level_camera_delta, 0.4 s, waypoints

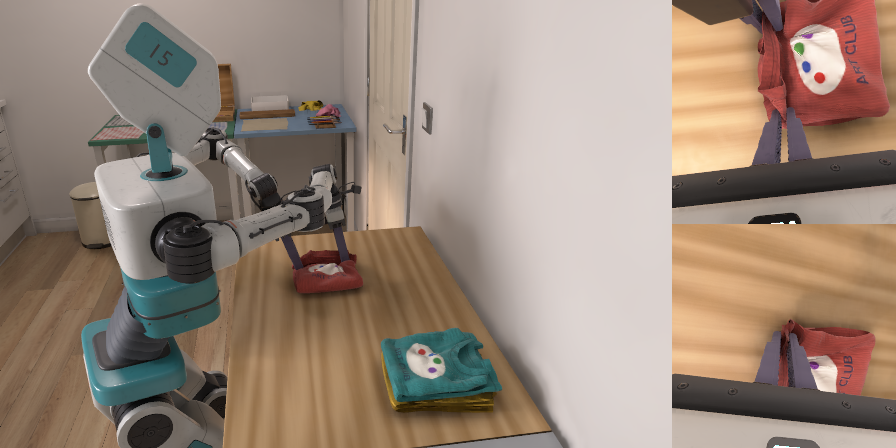R 12 774 1388, 22 97 -14, 12 -17 -98, 11. L -127 774 1365, 32 95 1, 15 -4 -99, 9. Base. Camera 795, -1 43 90, 100 2 0

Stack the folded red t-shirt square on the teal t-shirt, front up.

R501504499500500500494 L500504499500500501496 B500500500
